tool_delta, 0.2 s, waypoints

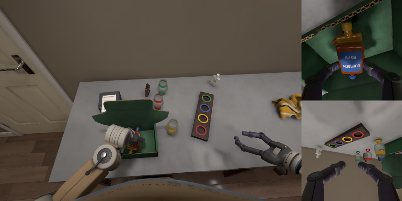R 361 536 210, -39 58 71, -88 0 -48, 26, tips 0 -22 146, 0 21 147. L -81 663 260, 12 93 36, -95 0 32, 44, tips 0 30 146, 0 -31 146. Base. Head -4 54. Camera 1587, 0 81 59, 100 0 0

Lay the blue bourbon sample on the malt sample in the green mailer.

R500500500t500500500i500500499 L500500506500501500486t500488497i500518495 B500500500
